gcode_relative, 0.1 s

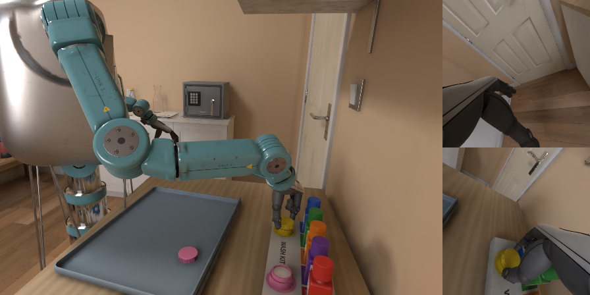R 489 -441 62, 0 0 -100, 94 33 0, 28, tips 15 17 124, 14 76 125, 6 44 63. L 336 368 43, 0 0 -100, -100 0 0, 96, tips 15 12 123, 21 -106 124, 4 -106 125. Base. Camera 111 -915 419, 37 89 -28, 93 -38 2

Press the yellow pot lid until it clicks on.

T1 G91 G1 X0.0 Y0.1 Z3.6 A0.0 B0.0 C0.0 S33.1
T1 M100 (middle) 0.0 -0.7 1.9
